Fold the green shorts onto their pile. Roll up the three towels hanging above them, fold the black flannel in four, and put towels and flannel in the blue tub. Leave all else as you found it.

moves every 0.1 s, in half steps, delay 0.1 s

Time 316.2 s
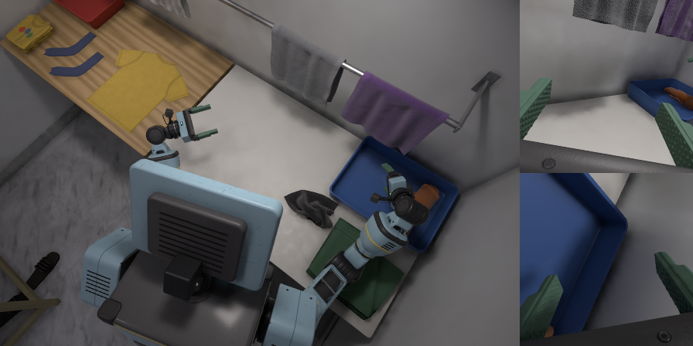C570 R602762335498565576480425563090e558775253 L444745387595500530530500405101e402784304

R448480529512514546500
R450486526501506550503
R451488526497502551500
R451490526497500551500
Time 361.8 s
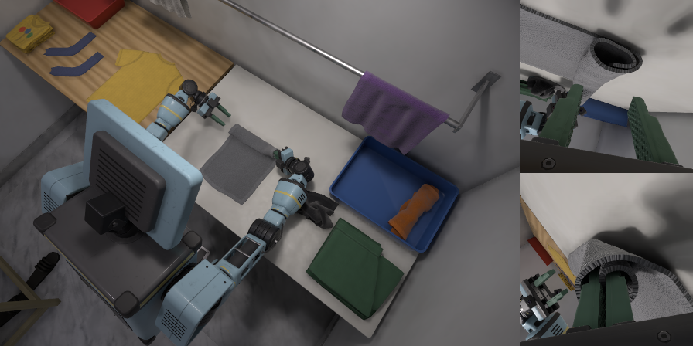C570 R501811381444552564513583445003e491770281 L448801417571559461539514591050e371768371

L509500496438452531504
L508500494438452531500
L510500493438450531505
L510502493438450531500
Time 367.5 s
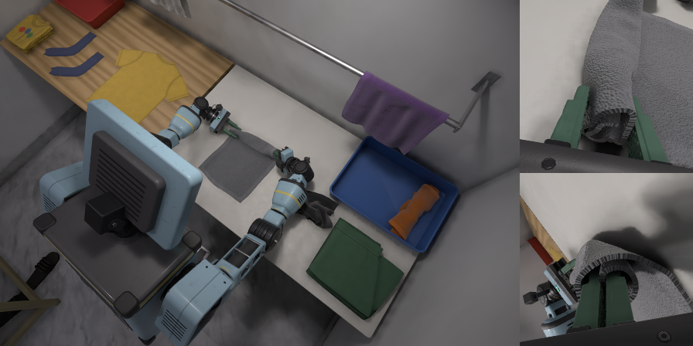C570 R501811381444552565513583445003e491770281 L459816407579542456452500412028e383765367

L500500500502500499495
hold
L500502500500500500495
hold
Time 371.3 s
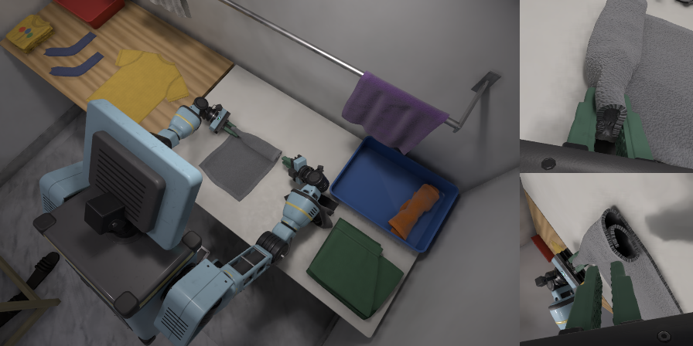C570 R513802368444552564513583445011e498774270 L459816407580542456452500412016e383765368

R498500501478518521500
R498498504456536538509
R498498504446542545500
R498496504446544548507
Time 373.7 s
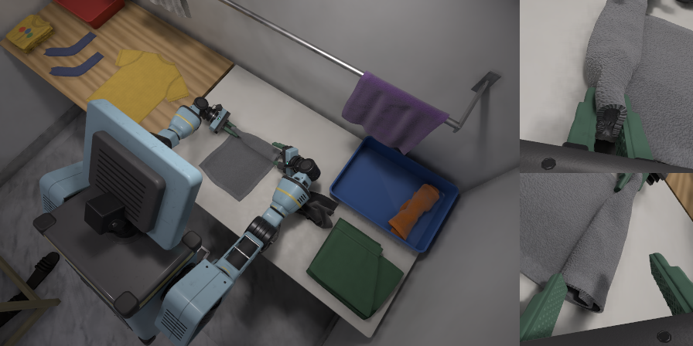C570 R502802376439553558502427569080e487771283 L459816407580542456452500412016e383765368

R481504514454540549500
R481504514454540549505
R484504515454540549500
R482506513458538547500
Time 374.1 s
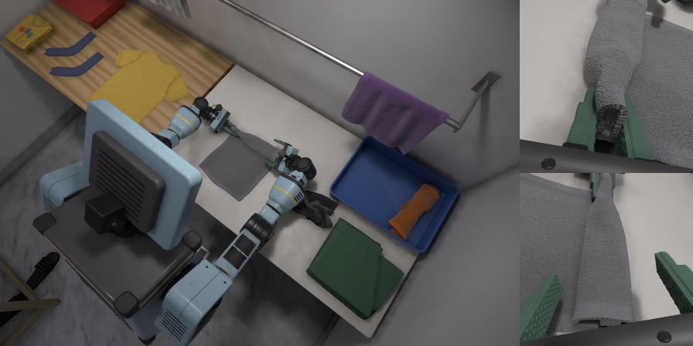C570 R498802379437549560547462580090e484770286 L459816407580542456452500412016e383765368

R489514508471528534500
R497526502487514522500
R500530500494506515500
R503528500497506512500
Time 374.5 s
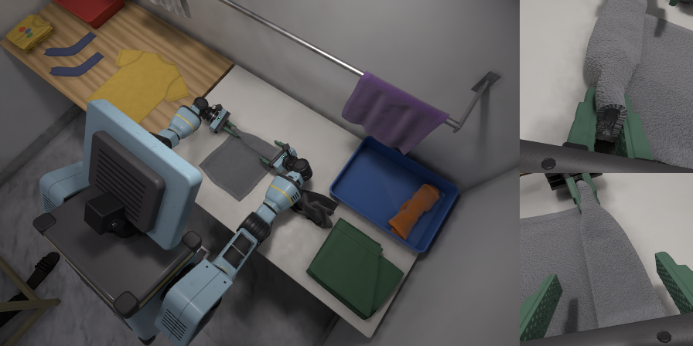C570 R495805381437545563569495573090e482771287 L459816407580542456452500412016e383765368

R500524500
R500522500
R500522500
R501522502
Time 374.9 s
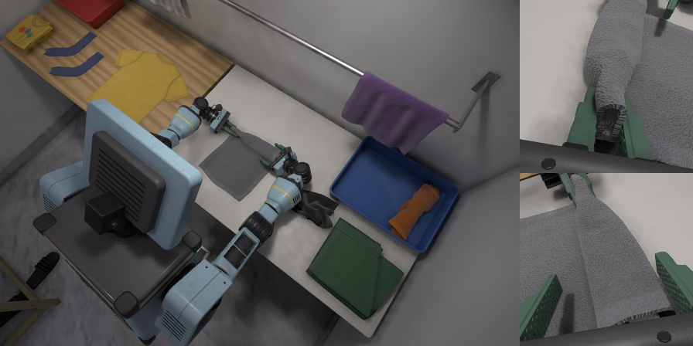C570 R496811381436542564571500571090e485768287 L459816407580542456452500412016e383765368

R501522502
R500520500
R499514498
hold
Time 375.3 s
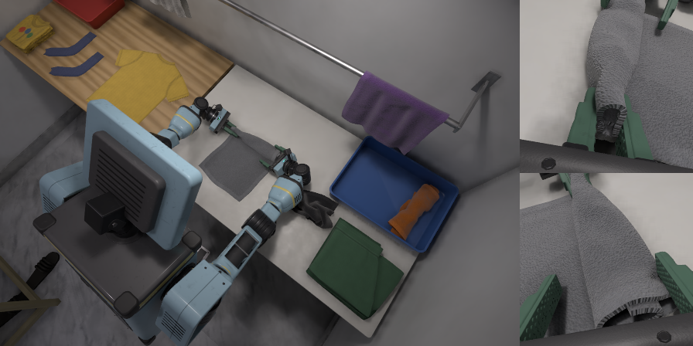C570 R496815381436542564571500571090e487765288 L459816407580542456452500412016e383765368

hold
R501502502498500501495
hold
R500500500500500500495
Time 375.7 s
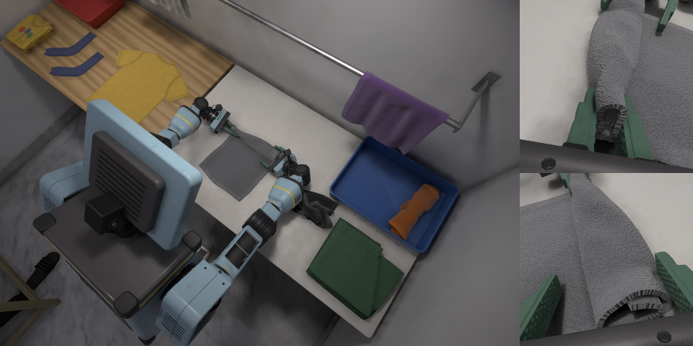C570 R496816381436542564571500571085e488763289 L459816407580542456452500412016e383765368

hold
R500500500500500500496
hold
R500502500500500500495
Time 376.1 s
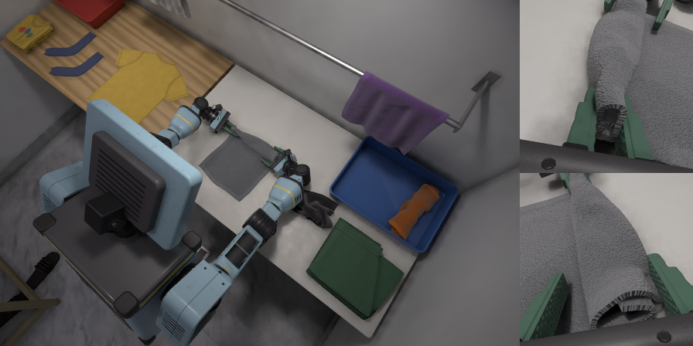C570 R496816381436542564571500571077e488764289 L459816407580542456452500412016e383765368

R500502500
R500500500500500500495
hold
R498502501498500501497
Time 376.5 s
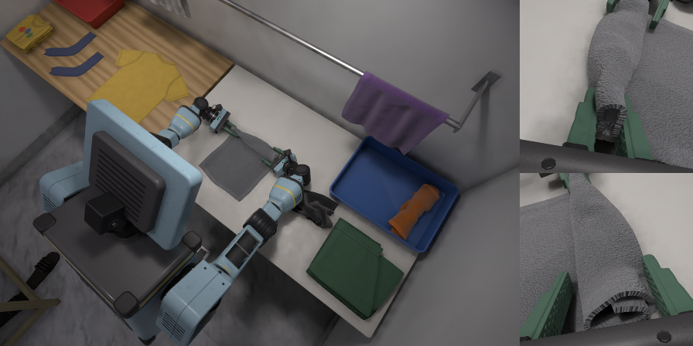C570 R496816381436542564571500571067e488764289 L459816407580542456452500412016e383765368

hold
R501500502500500500495
hold
R500500500500500500495
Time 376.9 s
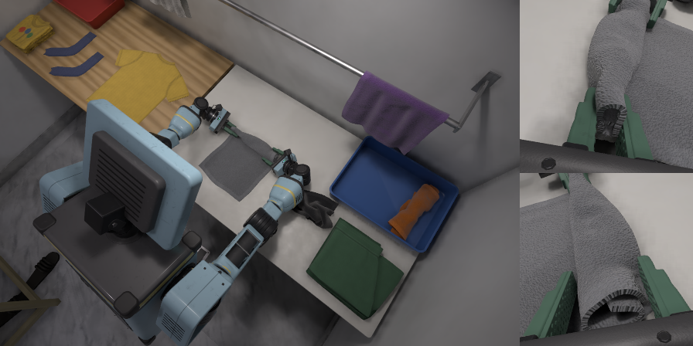C570 R496816381436542564571500571059e489763289 L459816407580542456452500412016e383765368

hold
R500502500499500498496
hold
hold
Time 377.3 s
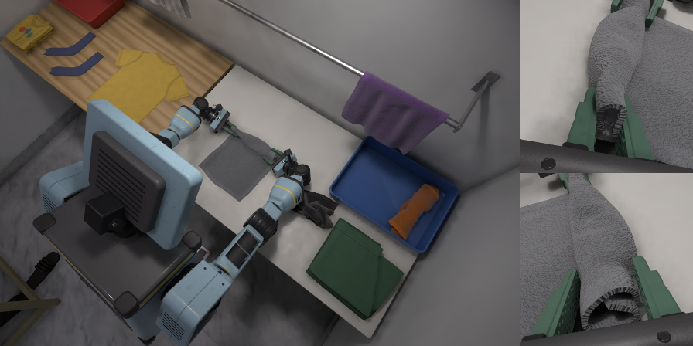C570 R496816381436542564571500571050e488763289 L459816407580542456452500412016e383765368

hold
R500500500500500500495
hold
R498502501498500501495
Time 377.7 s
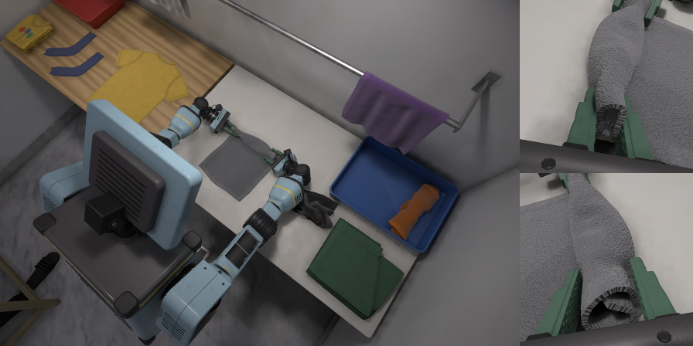C570 R496816381436543564571500571045e488764289 L459816407580542456452500412016e383765368

hold
R501500502500500500497
hold
hold
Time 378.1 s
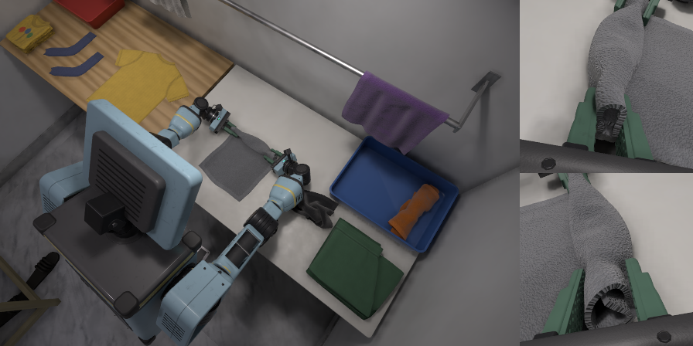C570 R496816382436542564571500571037e489763289 L459816407580542456452500412016e383765368

hold
R500502500500500500495
hold
R500500500500500500495
hold
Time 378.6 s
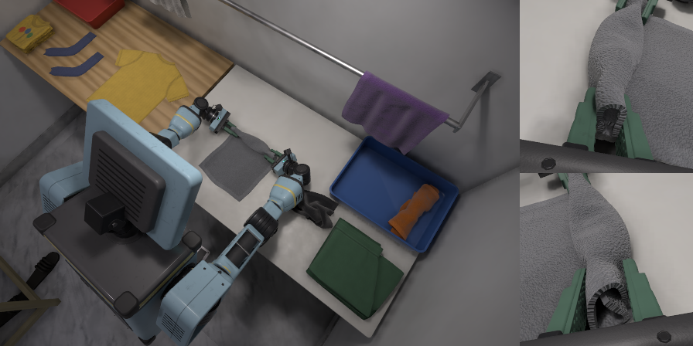C570 R496816382436542564571500571032e489762289 L459816407580542456452500412016e383765368

R500502500500500500496
hold
hold
hold
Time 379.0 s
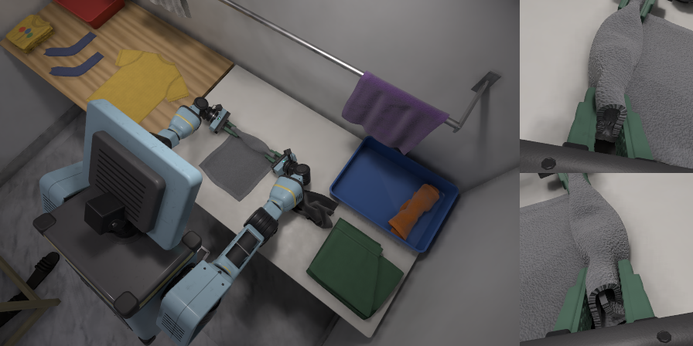C570 R496816382436542564571500571024e489762289 L459816407580542456452500412016e383765368

R500502500500500500495
hold
R500502500499500498495
hold
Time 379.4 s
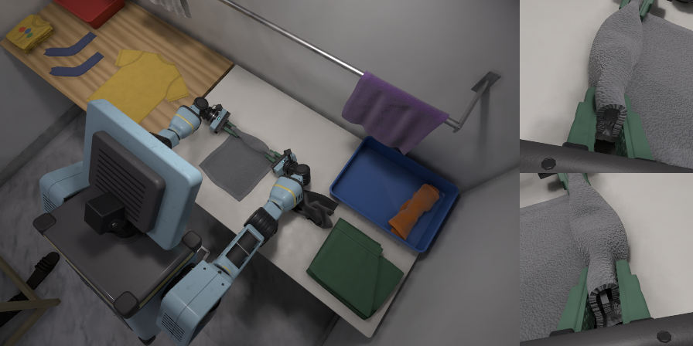C570 R496816382436542565571500571017e489762289 L459816407580542456452500412016e383765368

R500502500498498501495
Re505490504
Re493510498 Le500504500
R499504498499500498495e493510498 Le501498502
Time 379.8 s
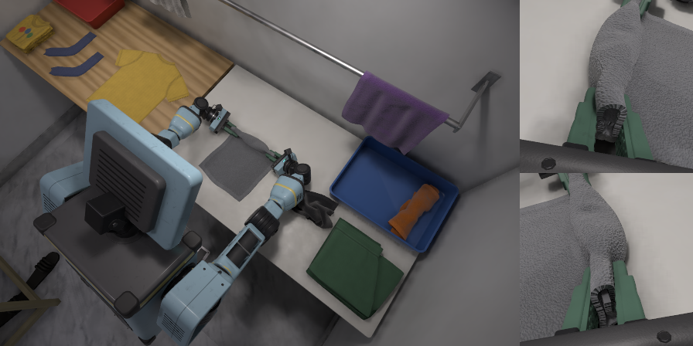C570 R496816382435542564570500571015e490761290 L460816407580542456452500412016e383766367

R499502498499500498500
hold
hold
R500502500
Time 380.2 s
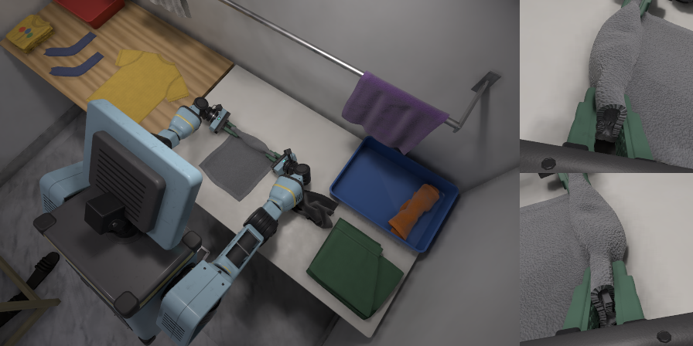C570 R496816381436542564571500571014e488763289 L459816407580542456452500412016e383765367

hold
hold
R496486495506496501500 L498484497502504496500
R493470488513494500500 L494468492504508489500
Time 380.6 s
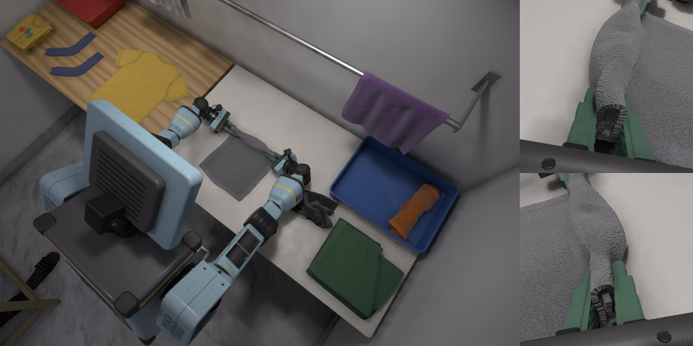C570 R496815381435541564570499572014e488764289 L459815407580541456451501413016e383766366

R491460484516492501500 L490460487504508485500
R490456483516490501505 L489456486504508485500
R491456484517490500500 L489458488505510484500
R491460484519490498500 L489460488507510482500
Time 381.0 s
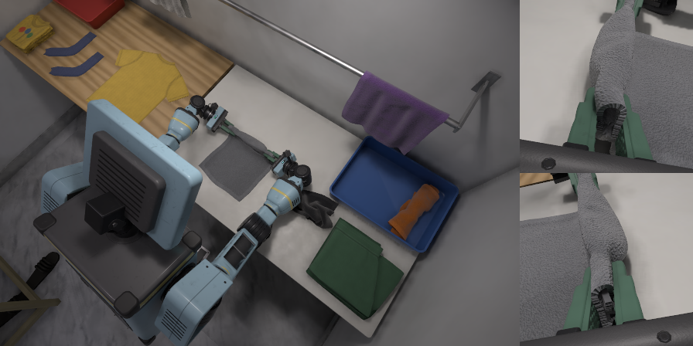C570 R494807378432535564566492575013e482771286 L458807405581535452446509416016e382772362

R492468486530488490500 L489468488518512477500
R492474486542484479500 L492474489533516468500
R492478486547484472500 L492478489541516462505
R490478487548484471505 L490480490541516462500
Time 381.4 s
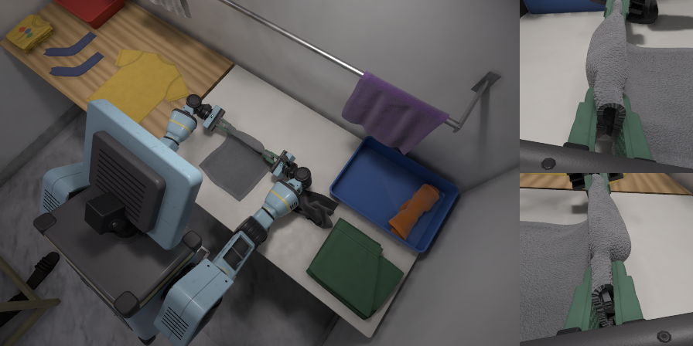C570 R491800375429527564556466576013e478776284 L456800402582527449443534425015e381775360

R490480487551484472500 L490480490541518462500
R493480488551482472500 L490478490544518462505
R494480485550482470500 L490478490544516462500
R494478485550484470500 L490480487543516460505
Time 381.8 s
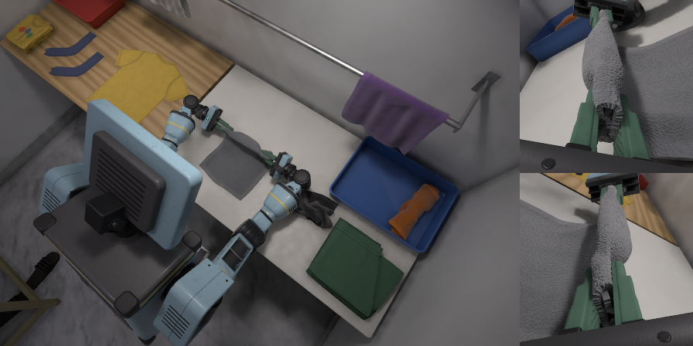C570 R489796373426520564535430563012e477778282 L454796399582520447450569449013e379778358

R492480486550484470505 L489480488543518460500
R494480485550484470500 L487480490544518462500
R495486486550486467500 L490484493546514461500
R497494490552490466500 L492494493548510461505
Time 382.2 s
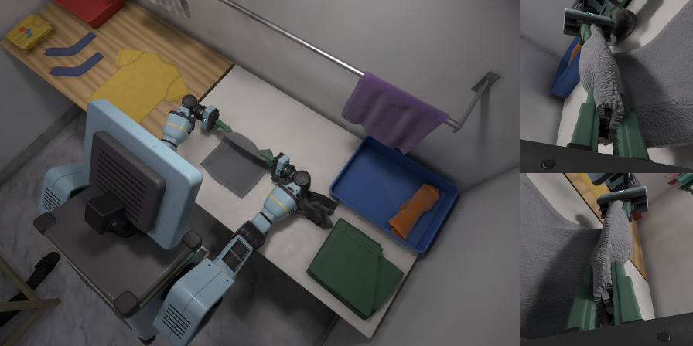C570 R487791370422514561511407535011e476780280 L452792397580514442469593480012e378779357

R498496491552492466500 L492496496551508462500
R500496490551494464500 L492496496551508462500
R500496490552494463500 L492496496550508460500
R498498491551492464500 L491496494550508463500
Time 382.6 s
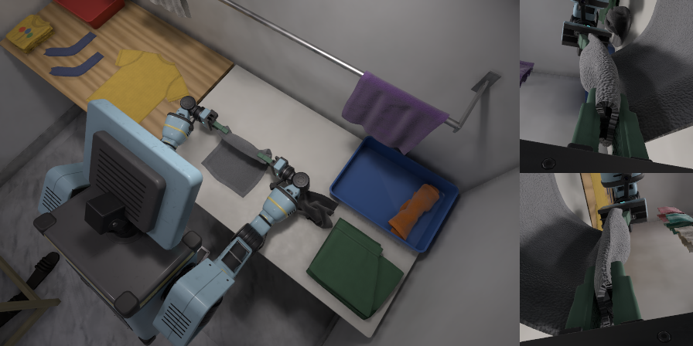C570 R485790368422512561484401499011e475782278 L451791395581512442497599516011e377781355

R498496491551492464505 L490496497550508463500e478508501
R500496490552492463500 L492496496551508462500e475506504
R500498490552492463500 L489498496551508462500
R500496490551494464500 L490496497551508462500
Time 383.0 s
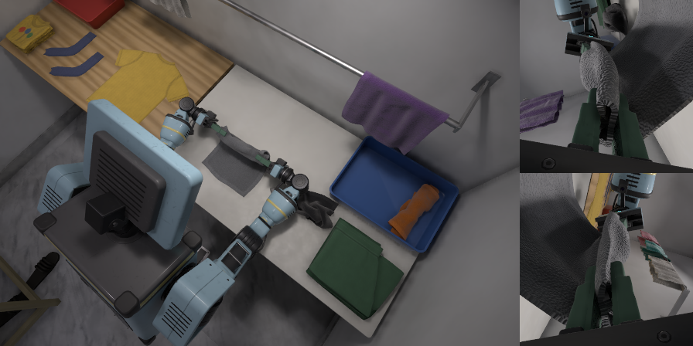C570 R484790367421510561460417462010e475784277 L449790393580510441525583549011e374783355

R497498490551494464500 L492498496551508462500
R498496491551492464500 L492496496550508463500
R500498493548492464500 L490500497549508466500
R501500492546494465500 L493502498548506467500
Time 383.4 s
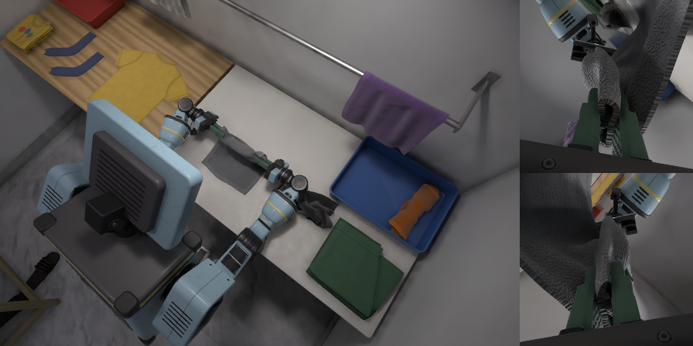C570 R483789365420509559444454431010e475785275 L448789391580509440550546573011e372784354

R501502492544496465500 L493502498546506468500e484502505
R501504494544496465500 L493502498547506470500
R501504494544494465500 L493502500547506470500
R501504494542494466500 L494504499547506470500
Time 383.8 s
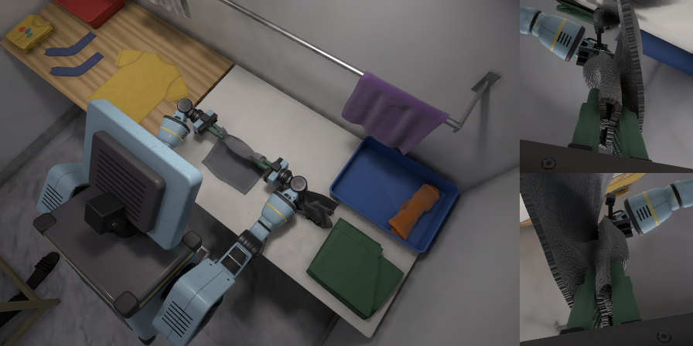C570 R482789364420511559440493420010e475786273 L447789390579510440560507580011e370785354

R501502494542494466500 L494504499547506470505
R501502494544494465505 L494504499546506471500
R501502494544494465500 L494502499546506471500
R501502494545496466500 L494502499547506470500
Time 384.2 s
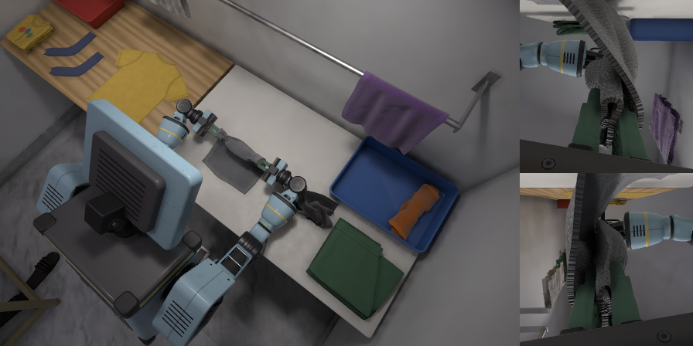C570 R481790363420513559448533421010e475787271 L446790389579512440561468573011e369786353

R501502494543496468500e495506496 L494504499547506470500
R502504496542494466500 L494504499547506470500
R502510499542492459500 L496512501551508472500
R504522499542490453500 L498522504556510475500
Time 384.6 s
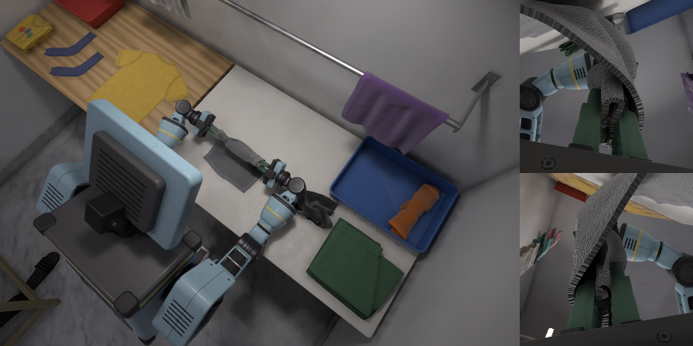C570 R481790362421514559462563433009e474788270 L446791388579514440554437556011e368787352

R506528501541490452500 L500528507560510477500
R507528502540490450500 L502528509560510477500
R507528502540490450500 L500528507560512477500
R508528504537490452500 L500528507559510478500
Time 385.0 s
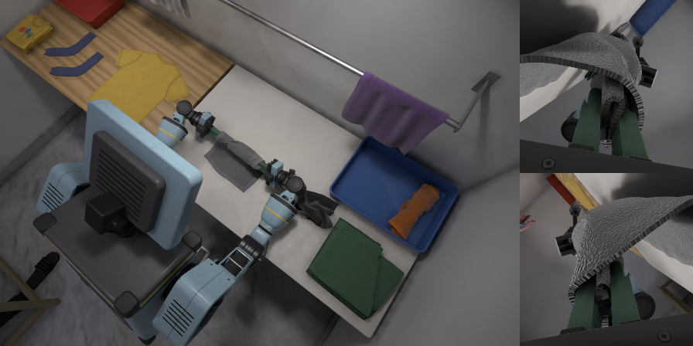C570 R481796362423525559494588454009e476788269 L446796389578525442543412519011e366786353

R511528512521494464500 L505528514543506490500
R516530518503500478500 L511530522522500503500
R518530521494504485500 L515530526511496512500
R520530520490504487500 L514530525510496513500
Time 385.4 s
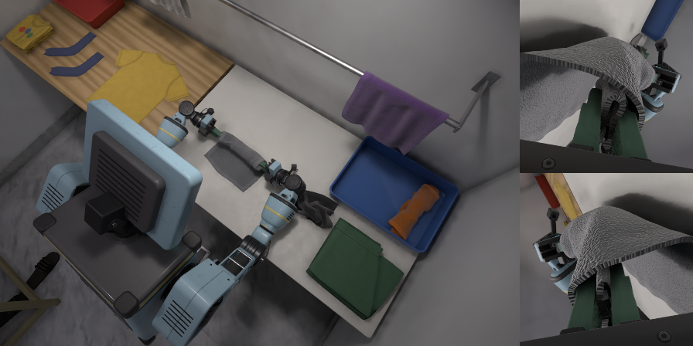C570 R484803366428537559517592463009e479787269 L449803392577537448540408495011e366785355

R520528520489504486500 L514528525511496514500
R518530521489504486500 L514528525511496514500
R518530521488504487500 L514530525511496514500
R517528520489504488500 L512528523510496513500
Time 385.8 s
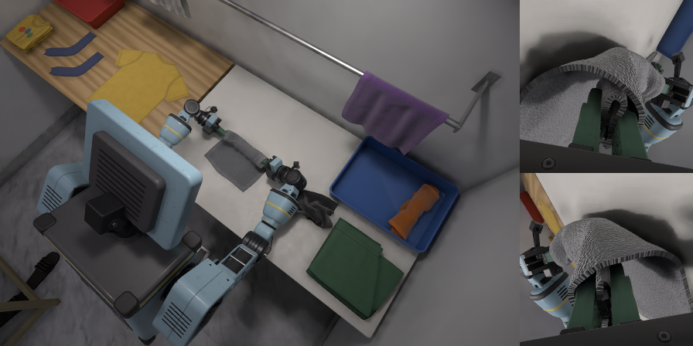C570 R486808369433546558523587457009e481784272 L451808396574546451547412490011e368783357

R514518512493504490500 L508518517507496510500
hold
R506502501
hold
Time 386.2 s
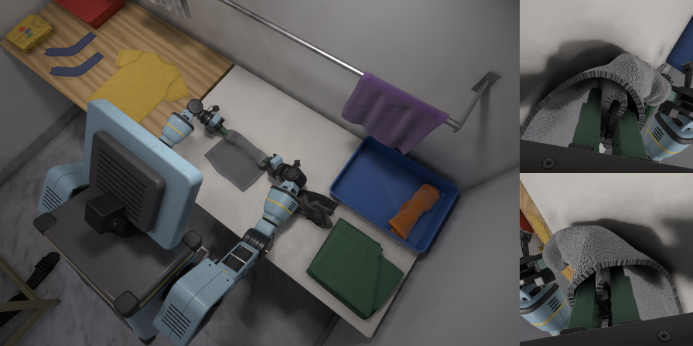C570 R488811372436551557526585454009e483782274 L453811398573551454551415488011e370781359

L498502504
L498502504500498503508
hold
L501500502500500500510
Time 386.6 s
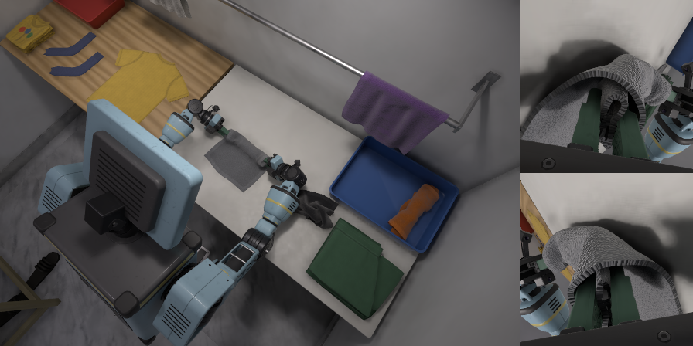C570 R488811372436551557526585454009e483781274 L453811398573551454552415488012e370781359

L501500502500500500508
L502500499500500500497
hold
R500500500 L502502499
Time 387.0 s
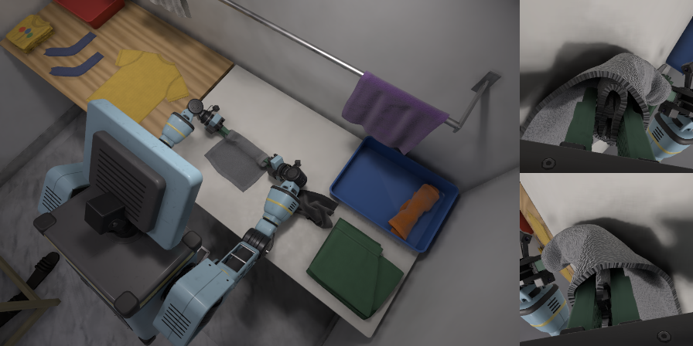C570 R489811372436551557526584453009e483781274 L453811398573551454552415488019e370780359

hold
L498500501
L490494507
L481488512
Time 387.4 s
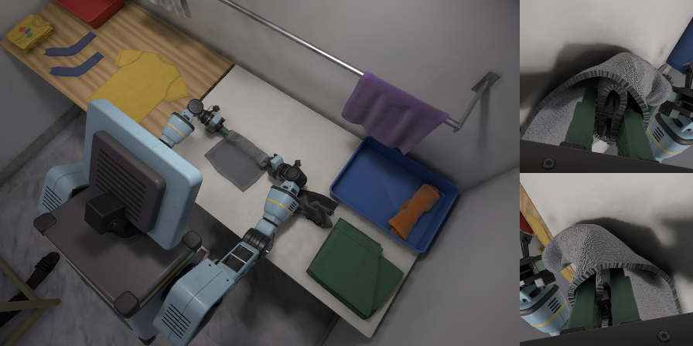C570 R489811372436552557526584453009e483781274 L453811398573551454552415488019e370780359

L476486515
L472486516
L472486516
L475486516
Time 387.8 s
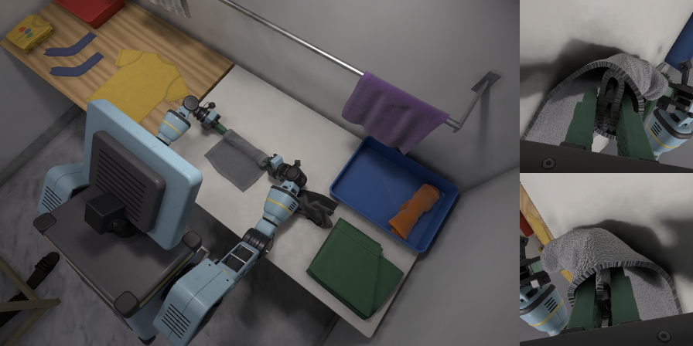C570 R489811372436551557526584453009e483781274 L448808402573551454552415488019e368780361

L476486515
L476486515
L475486516
L475486516
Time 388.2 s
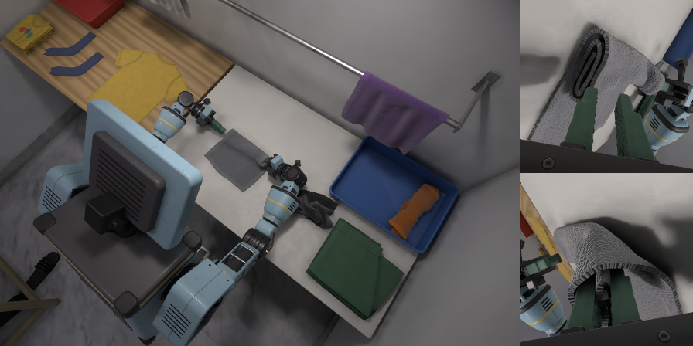C570 R489811372436552557526584453009e483781274 L442805406573551454552415488019e364778363

L475486514
L475486514
L484492509
hold
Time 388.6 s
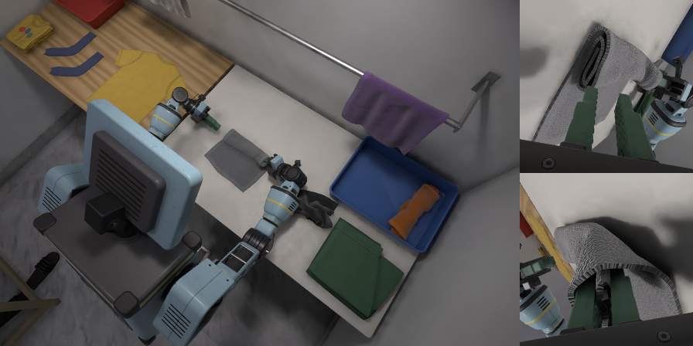C570 R489811372436552557526584453009e483781274 L437802408573551455552415488019e362778364

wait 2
L500500500
L500500500498498501505
L501498502481484514500
L503498500462470529504
